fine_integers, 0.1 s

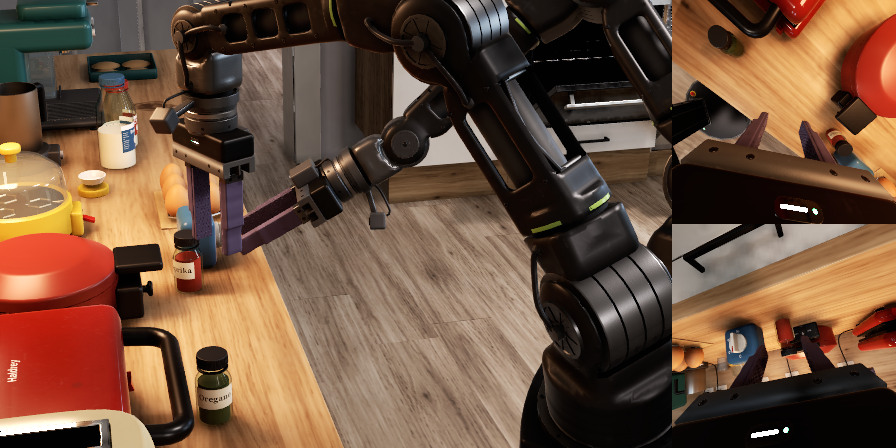R 652 3 966, 69 52 -50, -60 80 0, 58. L 580 158 1037, 0 0 -100, 95 -30 0, 54. Camera -235 1171 1595, 49 -78 -39, -85 -53 0
65237,301,96568,-6688,20155,3896,5776,58034,15763,103667,25345,18554,29,5436

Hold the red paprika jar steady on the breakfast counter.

65268,351,96510,-6673,20100,3889,5776,58007,15800,103594,25350,18557,17,5436
